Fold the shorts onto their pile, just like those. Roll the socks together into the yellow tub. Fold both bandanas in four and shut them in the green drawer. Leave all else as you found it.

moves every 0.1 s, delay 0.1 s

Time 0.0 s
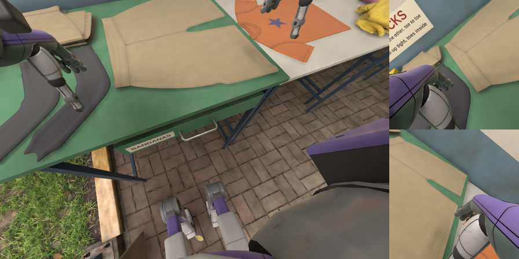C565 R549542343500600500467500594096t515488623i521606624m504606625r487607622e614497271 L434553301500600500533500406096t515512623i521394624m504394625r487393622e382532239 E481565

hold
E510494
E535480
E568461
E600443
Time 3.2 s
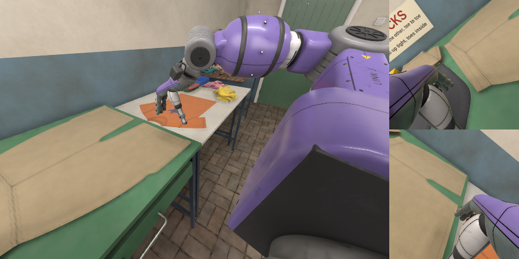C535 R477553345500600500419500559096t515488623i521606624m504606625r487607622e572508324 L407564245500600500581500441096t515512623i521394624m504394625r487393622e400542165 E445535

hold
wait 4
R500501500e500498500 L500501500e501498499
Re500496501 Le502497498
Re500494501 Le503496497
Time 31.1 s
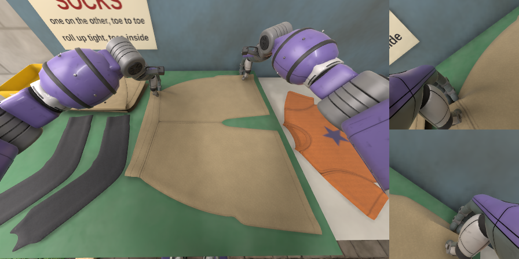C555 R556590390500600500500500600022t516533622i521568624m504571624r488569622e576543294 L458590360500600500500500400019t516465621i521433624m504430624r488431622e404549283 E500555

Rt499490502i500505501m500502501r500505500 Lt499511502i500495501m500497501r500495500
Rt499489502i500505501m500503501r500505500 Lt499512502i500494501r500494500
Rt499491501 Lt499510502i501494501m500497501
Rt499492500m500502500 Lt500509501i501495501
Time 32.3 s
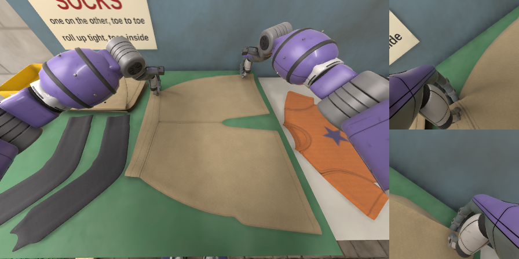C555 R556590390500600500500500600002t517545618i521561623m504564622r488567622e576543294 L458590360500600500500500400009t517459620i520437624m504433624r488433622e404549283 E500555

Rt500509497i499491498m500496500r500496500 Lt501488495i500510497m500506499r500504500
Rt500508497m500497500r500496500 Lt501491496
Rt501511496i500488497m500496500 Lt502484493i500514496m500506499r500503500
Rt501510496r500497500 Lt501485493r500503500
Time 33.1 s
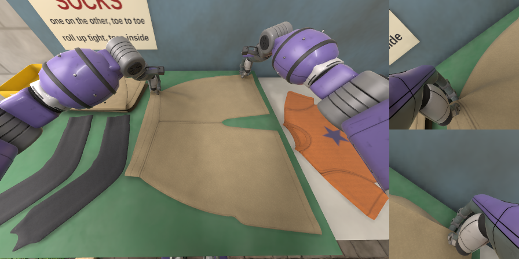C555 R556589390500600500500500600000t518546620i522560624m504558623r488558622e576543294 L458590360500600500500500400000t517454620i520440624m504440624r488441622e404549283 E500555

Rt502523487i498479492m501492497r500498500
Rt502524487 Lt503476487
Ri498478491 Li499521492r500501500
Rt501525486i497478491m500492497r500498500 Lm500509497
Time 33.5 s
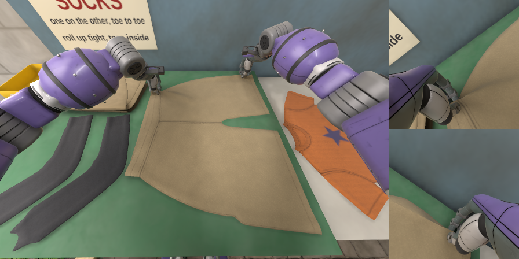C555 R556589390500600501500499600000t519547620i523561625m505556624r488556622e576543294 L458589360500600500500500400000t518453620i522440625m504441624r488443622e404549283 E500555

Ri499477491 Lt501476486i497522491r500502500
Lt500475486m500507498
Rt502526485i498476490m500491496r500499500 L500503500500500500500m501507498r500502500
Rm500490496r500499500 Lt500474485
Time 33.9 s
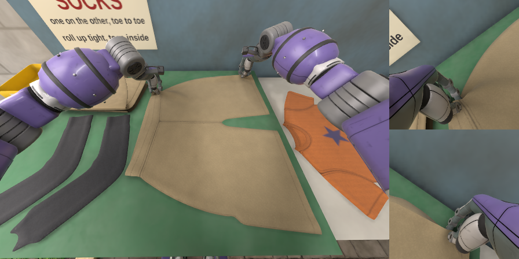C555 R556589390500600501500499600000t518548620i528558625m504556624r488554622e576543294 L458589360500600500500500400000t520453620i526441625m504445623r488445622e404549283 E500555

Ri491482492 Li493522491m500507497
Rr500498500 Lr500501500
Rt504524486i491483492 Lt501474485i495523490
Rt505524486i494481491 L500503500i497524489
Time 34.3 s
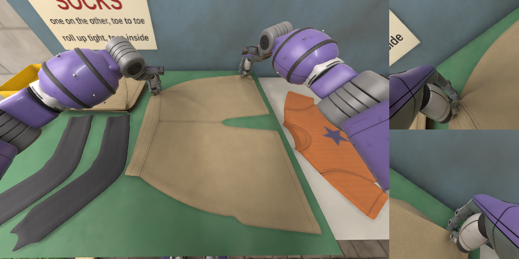C555 R556589390500600501500499600000t515550619i525557625m503556624r488552622e576543294 L458589360500600501500501400000t517452620i521440626m503446623r488446622e404549283 E500555

Ri496479490m502489495 Lt504474485i500525489r500501500
Ri500477489
R501503501 Lt501473484m501506497
Lm501506497
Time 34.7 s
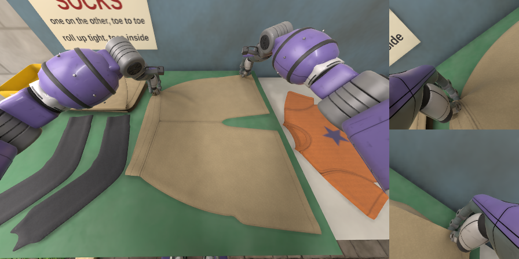C555 R556589390500600501500499600000t514551619i522558626m503557625r488552622e576543294 L458589360500600501500501400000t519452621i523439626m503447623r488447622e404549283 E500555

hold
R501502500
R501495500501500500500 L501498500500500500500
R501485499502500500500 L501493499501500500500
R500476498502500500500e511489496 L500488498502500500500
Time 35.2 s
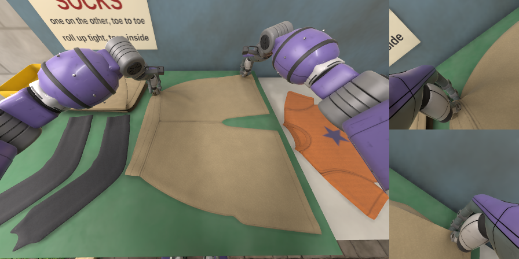C555 R556588390500600501500499600000t514551619i521559626m503557625r488552622e577542293 L458589360500600500500500400000t519452621i523439626m504447623r488448622e404549283 E500555

R500473496502500500500 L499485498503500500500
R500471494502500500500 L500484497503500500500
R500469493503500500500 L500484496502500500500
R500466491503500500500 L500482494502500500500e495491499
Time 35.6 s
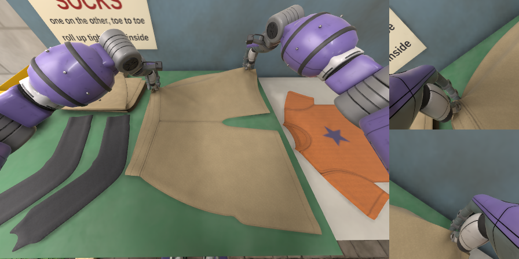C555 R556577389500600504500496600000t514551619i521559626m503557625r488552622e582538292 L458583359500600504500504400000t519452621i523439626m504447623r488448622e402547282 E500555

R500466488502500500500 L500482493503500500500e494490498
R500464485502500500500 L500482491
R500464482502500500500 L500482490502500500500
R500464479502500501500 L499482489502500500500
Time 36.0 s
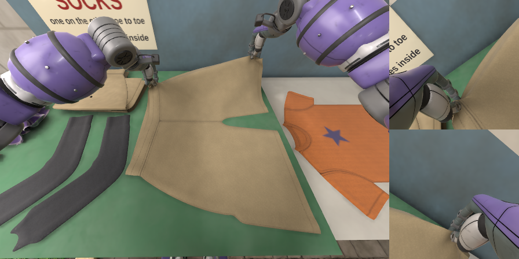C555 R556563384500600509500491600000t514551619i521559626m503557625r488552622e588534289 L458576356500600508500508400000t519452621i523439626m504447623r488448622e400544281 E500555

R500465477502500501500 L499482487502500500500
R500466474502500500500 L500483486502500500500
R500467471502500500500e517488487 L500484485502500500500
R500470469502500500500e518487485 L500485483503500500500i496526489
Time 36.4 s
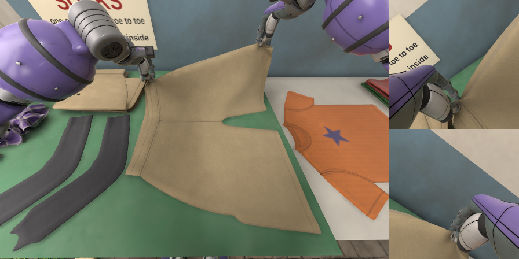C555 R556548374500599512500488599000t514551619i521559626m503557625r488552622e595530284 L458568351500599512500512401000t519452621i523439626m504447623r488448622e397542279 E500555

R500472468502499500500 L500486482
R499474466502499500500 L500487482502500500500m501506497r500501500
R499476464502500500500 L500489482502500500500m501506497
R500480463502500500500 L499491481502500500500
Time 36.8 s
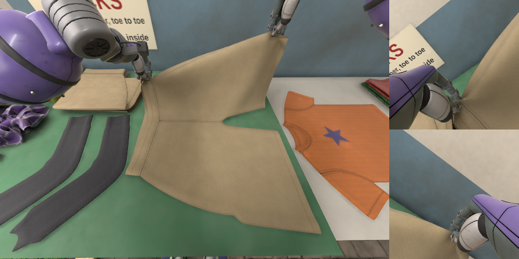C555 R556536360500599516500484599000t514551619i521559626m503557625r488552622e602525278 L458561343500599516500516401000t520452621i525439626m504447623r488448622e394540277 E500555

R500482463502500501500 L500492481502500500500
R500485464 L500494481502500500500
R500488466501500500500 L500495482502500500500e494495494
R500491466502500500500e513494482 L499496483502500500500e493495493
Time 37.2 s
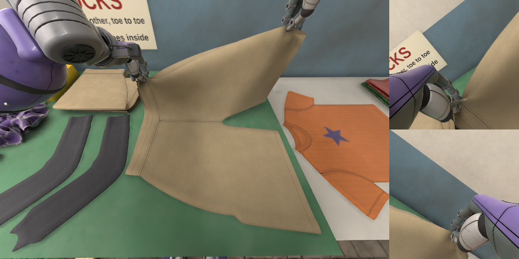C555 R556528344500598520500480598000t514551619i520559626m503557625r488552622e608523271 L458558335500598519500519402000t520452621i525439626m505447623r488449622e391539274 E500555

R500493467502500500500 L500497483502500500500e495497494
R500495470502500500500 L500499484502500500500
R500497473502500500500 L499500486502500500500
R500499476501500500500 L500500488502500501500
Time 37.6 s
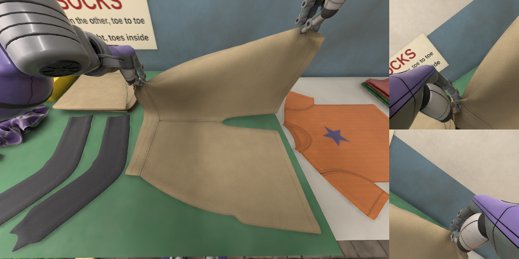C555 R556525330500597524500476597000t514551619i520559626m503557625r488552622e613521263 L458556328500597523500523403000t520452621i525439626m505447623r488449622e388537271 E500555

R500500478501500500500 L500500489502500501500
R500500486501499500500 L500501493501500500500
hold
R500499500
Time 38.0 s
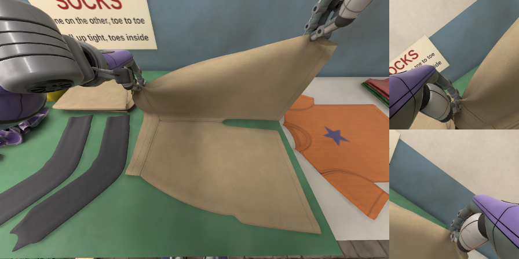C555 R556525321500596526500474596000t514551619i520559626m503557625r488552622e616521258 L458556324500597526500526403000t520452621i525439626m505447623r488449622e387538269 E500555

hold
hold
hold
hold
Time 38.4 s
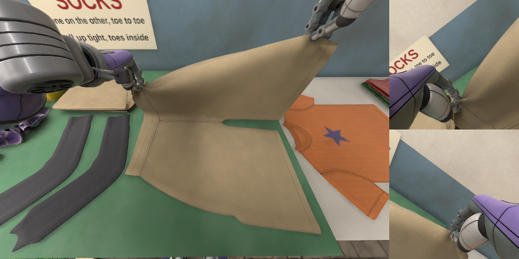C555 R556525321500597526500474597000t514551619i520559626m503557625r488552622e616521257 L458556324500597526500526403000t520452621i525439626m505447623r488449622e387538269 E500555

R500500501 L500500502 B498500500
R500500503 L500500503 B497500500
R500499503 L499499503 B496500500
R501499504 L499500504 B496500500
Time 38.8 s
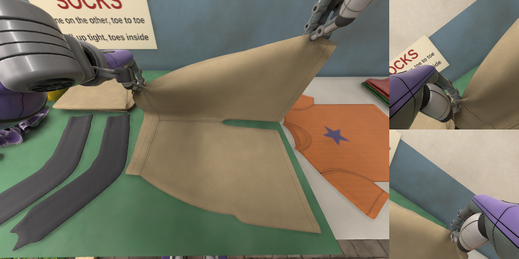C555 R555525322500597526500474597000t514551619i520559626m503557625r488552622e616521258 L458556324500597526500526403000t520452621i525439626m505447623r488449622e387538269 E500555

R501500506 L500500506 B495500500
R500500507 L500500507 B493500500
R500499507 L500500508 B492500500
R500499507 L500500508 B491500500
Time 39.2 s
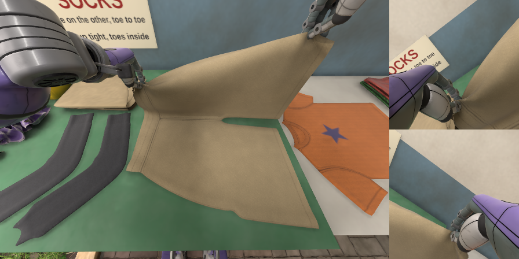C555 R555525324500597526499474597000t514551619i520559626m503557625r488552622e615521259 L457556327500597526500526403000t520452621i525439626m505447623r488449622e387538270 E500555

R500500509 L500500509 B491500500
R501500511 L500500510 B490500499
R501500511 L500500511 B489500499
R500499511 L499500512 B487500500
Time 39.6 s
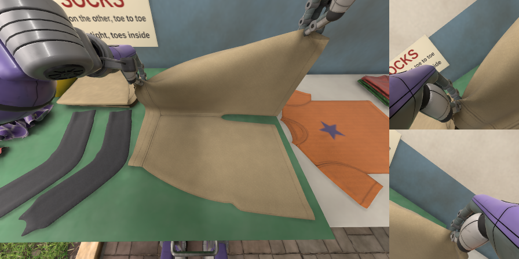C555 R556525328500597526500474597000t514551619i520559626m503557625r488552622e614522261 L458556331500597526500526403000t520452621i525439626m505447623r488449622e389538271 E500555

R500499512 L499499512 B487500500
R500499514 L500500513 B487500500
R500500515 L500500515 B486500500
R500500514 L500500515e504497505 B485500500
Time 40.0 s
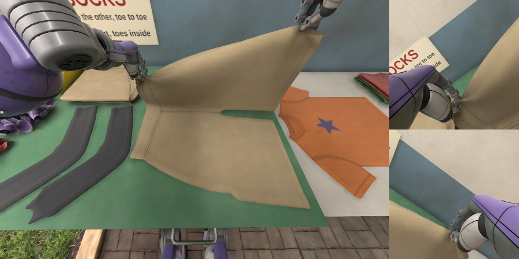C555 R556524334500597526499474597000t514551619i520559626m503557625r488552622e612522265 L458556336500597526500526403000t520452621i525439626m505447623r488449622e390539273 E500555

R501499514 L500499514 B485500499
R500500515 L500500515 B484500499
R500500516e496499506 L499501515 B484500500
R500499516e496499506 L499500516 B484500500
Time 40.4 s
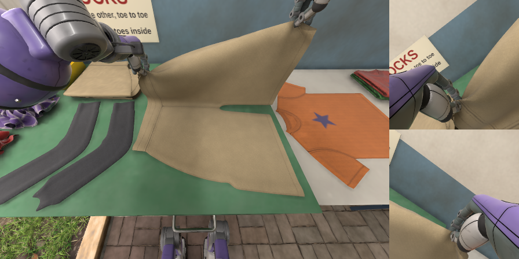C555 R556525341500597526500474597000t514551619i520559626m503557625r488552622e610523268 L458556343500597525500525403000t520452621i525439626m505447623r488449622e392538275 E500555

R500499516e495499507 L500499517 B483500500
R500500516 L500500517 B483500500
R500499516 L500500516 B483500500
R501499517 L499500516 B483500499
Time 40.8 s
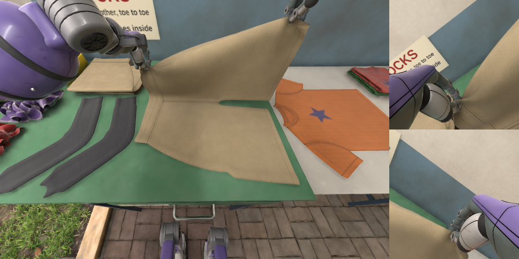C555 R555524348500597526499474597000t514551619i520559626m503557625r488552622e607522272 L458556350500597525500525403000t520452621i525439626m505447623r488449622e394538278 E500555

R500500518 L500500517 B483500499
R500500516 L500499517 B483500500
R500500516 L500500517 B483500500
R501499515 L500500515 B483500500
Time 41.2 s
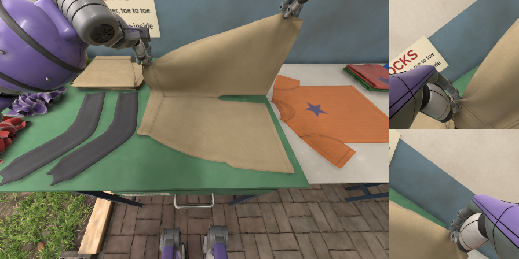C555 R555525355500597526499474597000t514551619i520559626m503557625r488552622e604522275 L458556358500597525500525403000t520452621i525439626m505447623r488449622e398539281 E500555

R500499516 L500500516 B484500500
R500499516 L499500516 B484500499
R500499515 L499500515e505495505 B485500499
R501500514 L500500514 B485500500
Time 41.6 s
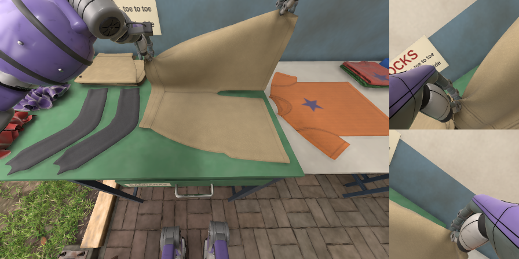C555 R555524362500597526499474597000t514551619i520559626m503557625r488552622e600522279 L457556365500597525500525403000t520452621i525439626m505447623r488449622e401539284 E500555

R500500514 L500499514 B486500500
R500500513 L500501513 B487500500
R500499512 L500500513 B487500500
R501500512 L499500512 B488500500
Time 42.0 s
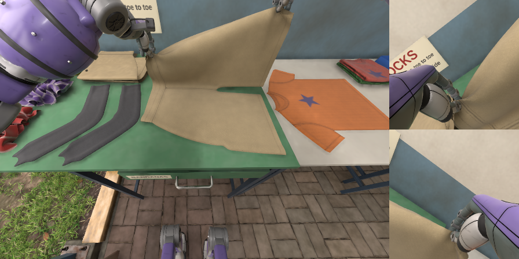C555 R555524369500597526499474597000t514551619i520559626m503557625r488552622e597522282 L458556371500597525500525403000t520452621i525439626m505447623r488449622e404538286 E500555

R501500511 L500499510 B489500499
R500500510 L500500510 B489500499
R500500510 L500500510 B490500500
R500499508 L500500508 B491500500
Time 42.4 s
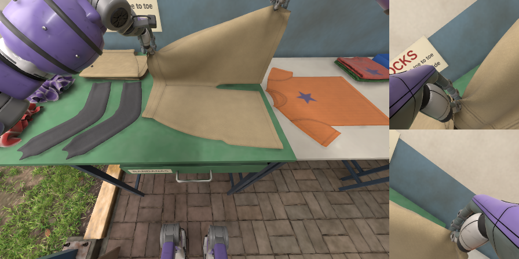C555 R556525373500597526500474597000t514551619i520559626m503557625r488552622e594522284 L458556376500597525500525403000t520452621i525439626m505447623r488449622e406537288 E500555

R500499508 L500500508 B492500500
R501499507 L500500507 B493500500
R500499506e498495501 L500500506 B494500500
R500500504 L499500504 B496500500
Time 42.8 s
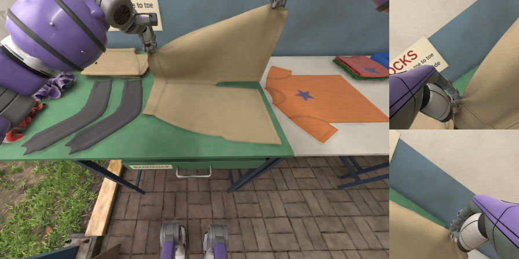C555 R556524377500597526500474597000t514551619i520559626m503557625r488552622e592521286 L458556379500597526500526403000t520452621i525439626m505447623r488449622e408537289 E500555

R501500503 L500500503 B497500500
R500501503 L500501503 B497500500
hold
R500499500
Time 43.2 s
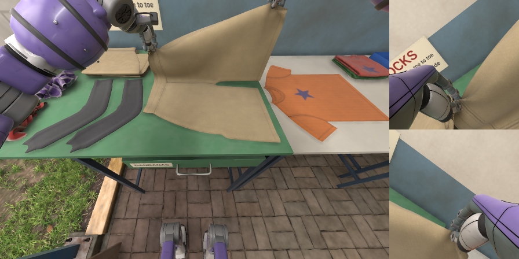C555 R556525379500597526500474597000t514551619i520559626m503557625r488552622e592520287 L458556381500597526500526403000t520452621i525439626m505447623r488449622e409537290 E500555

hold
hold
hold
hold
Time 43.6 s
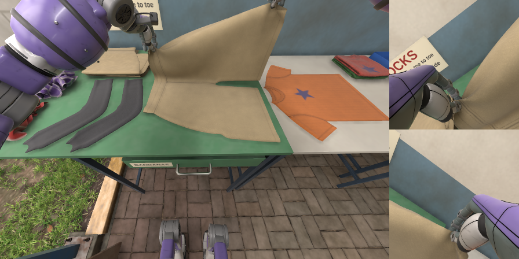C555 R556525379500597526499474597000t514551619i520559626m503557625r488552622e591520287 L458556381500597526500526403000t520452621i525439626m505447623r488449622e409537290 E500555

L500500500
hold
hold
hold
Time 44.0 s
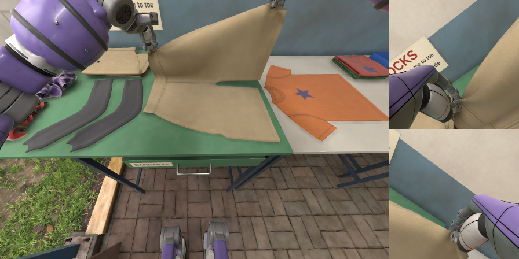C555 R555525379500597526500474597000t514551619i520559626m503557625r488552622e591520287 L458556381500597526500526403000t520452621i525439626m505447623r488449622e409537290 E500555

hold
hold
hold
hold
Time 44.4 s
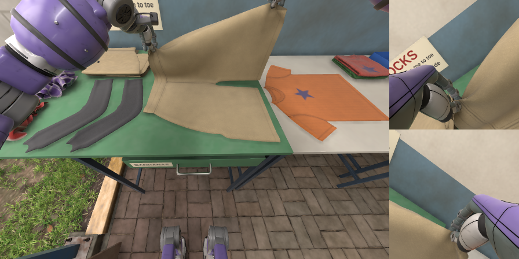C555 R556525379500597526500474597000t514551619i520559626m503557625r488552622e591520287 L458556381500597526500526403000t520452621i525439626m505447623r488449622e409537290 E500555

hold
hold
R500500500
L500501500
R500501500e501498499 Le500498499
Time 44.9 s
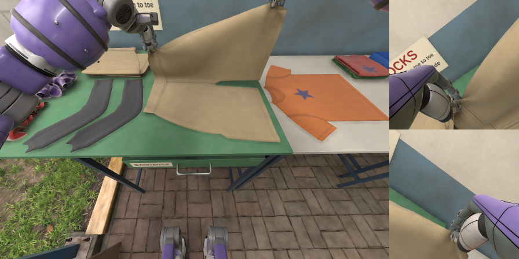C555 R556525379500597526500474597000t514550619i520559626m503557625r488552622e591520287 L458556381500597526500526403000t520452621i525439626m505447623r488449622e409537290 E500555

Re501496498 Le500496498
Re502495497 Le500494497
Re502494497 Le500493497
Re502492496 L500501500e500491496
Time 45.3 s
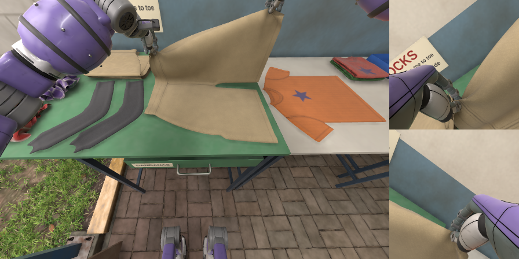C555 R555529380500597526500474597000t514550619i520559626m503557625r488552622e592522287 L458560382500597526500526403000t520452621i525439626m505447623r488449622e410539290 E500555

R500501500e502491496 L500502500e500490496
Re502490496 Le501490496
Re502490495 Le501490496
Re502489495 Le501488495
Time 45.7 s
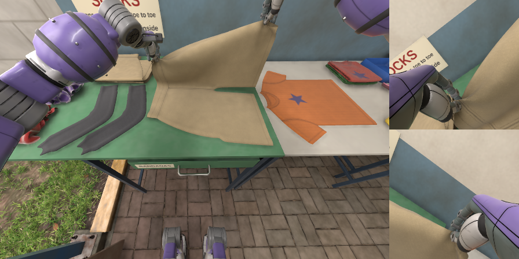C555 R555536381500597526500474597000t514550619i520559626m503557625r488552622e593526287 L458568383500597526500526403000t520452621i525439626m505447623r488449622e410543290 E500555

Re501489495 Le502488495
Re501487495 Le503487495
Re501487495 Le503487495
Re500489496 L500500499e503488496
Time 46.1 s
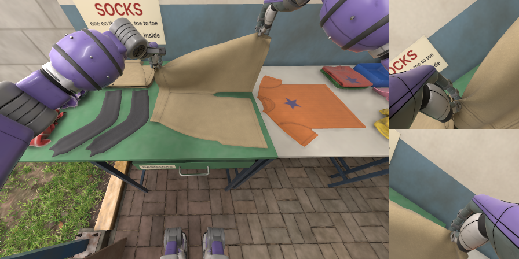C555 R555546384500597526500474597000t514550619i520559626m503557625r488552622e593530287 L458577386500597526500526403000t520452621i525439626m505447623r488449622e411546291 E500555

R500499500e500490496 Le502490497
Re500492497 L500499500e502492497
R500498500 Le502493498
hold
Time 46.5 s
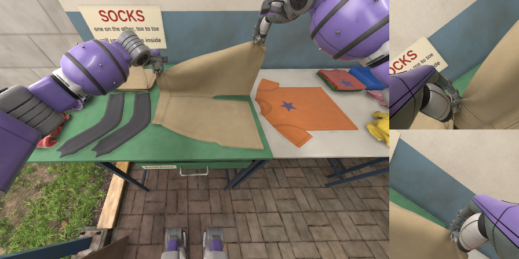C555 R555552386500597526499474597000t514550619i520559626m503557625r488552622e593532288 L458583388500597526500526403000t520451621i525439626m505447623r488449622e412548291 E500555

hold
R501499499
hold
hold
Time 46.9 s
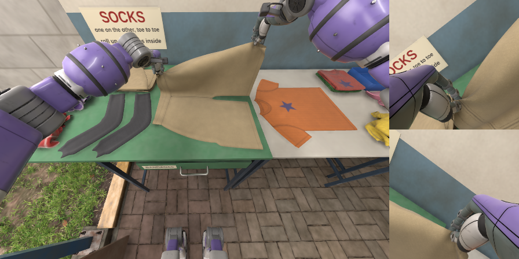C555 R556553386500597526500474597000t514550619i520559626m503557625r488552622e593532287 L458584388500597526500526403000t520451621i525439626m505447623r488449622e412548291 E500555

hold
R500499499
R500499492501500500500 L499499496501500500500
R500500483 L499499492502500500500
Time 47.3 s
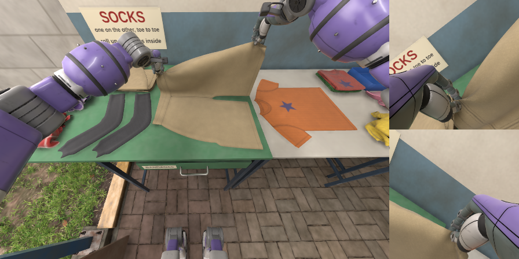C555 R555553385500597526500474597000t514550619i520559626m503557625r488552622e593532287 L458584388500597526500526403000t520451621i525439627m505447623r488449622e412548291 E500555

R500501477502500501500 L499500489502500500500
R500502475502500501500 L500502488502500500500
R501503473502500500500t506524486 L499503487502500500500
R500505471 L499502486502500500500
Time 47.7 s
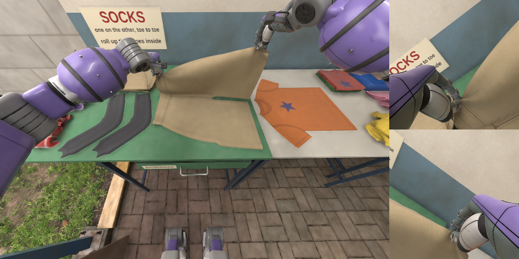C555 R555553376500596529500471596000t514550620i520559626m503557625r488552622e600534281 L458584383500596529500529404000t520451621i525439627m505447623r488449622e408550288 E500555

R500507469501500500500i499476489e518501479 L498503486502500500500
R500509467502500500500e518500477 L499504485502500500500
R500511467502500500500r500499500 L499506485
R500515466501500500500 L499507484501500500500
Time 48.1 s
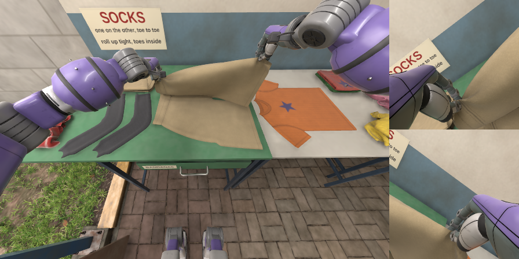C555 R555557362500595532500468595000t515551620i523559626m503557625r488552622e607536273 L457586377500595532500532405000t520451621i525439627m505447623r488449622e404552285 E500555

R500518466501500500500m501487494 L499508484502500500500
R501519467501500500500 L499509485502500500500
R501521468501500500500 L498510486502499500500
R500523470501500500500 L499511486502500500500
